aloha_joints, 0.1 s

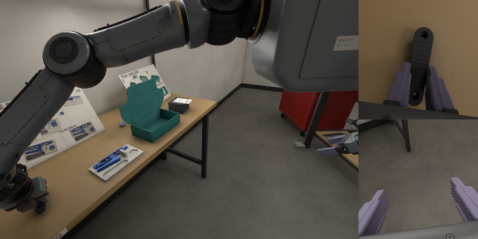R joints -44 -8 42 115 -67 -15 166, 209 -308 11, 65 35 -67, 57 -81 13, 94. L joints -48 76 -77 45 60 2 -34, -52 826 36, 43 29 -86, 56 -83 0, 25. Torso joints 495. Base. Camera -427 342 509, 89 2 -46, 0 -100 -4
[-0.838, 1.331, -1.348, 0.786, 1.039, 0.027, -0.591, 0.27, -0.764, -0.137, 0.737, 2.005, -1.162, -0.269, 2.904, 1.00, 0.495, 0.000, 0.000, 0.000]

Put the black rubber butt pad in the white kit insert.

[-0.917, 1.460, -1.369, 0.966, 1.092, -0.071, -0.569, 0.00, -0.763, -0.136, 0.737, 2.005, -1.161, -0.270, 2.905, 1.00, 0.495, 0.000, 0.000, 0.000]
